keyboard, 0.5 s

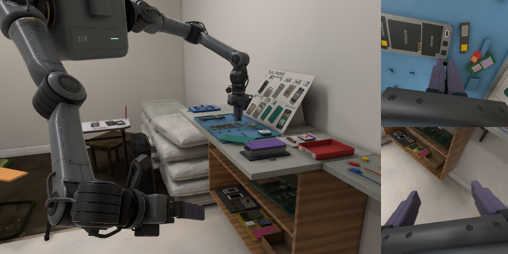R -34 353 524, 59 52 61, 81 -37 -46, 94. L 226 362 1347, 0 100 0, 97 0 24, 8. Base. Camera 412, -1 28 96, 100 3 0

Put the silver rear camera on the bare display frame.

L> a10 f15 w22 q1 x3
